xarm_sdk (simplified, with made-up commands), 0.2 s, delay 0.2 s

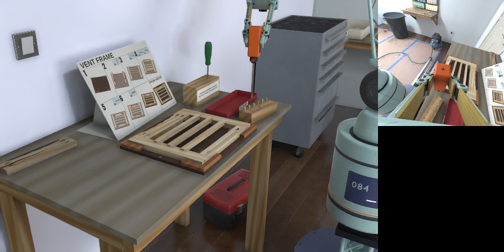R 107 -459 326, 68 18 -71, 26 -97 0, 41. Camera 1458 133 627, -77 -50 -40, -54 84 -1
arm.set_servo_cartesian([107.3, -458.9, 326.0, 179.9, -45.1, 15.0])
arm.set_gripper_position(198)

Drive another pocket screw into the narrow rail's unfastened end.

arm.set_servo_cartesian([107.2, -458.9, 307.0, 179.9, -45.3, 15.0])
arm.set_gripper_position(153)
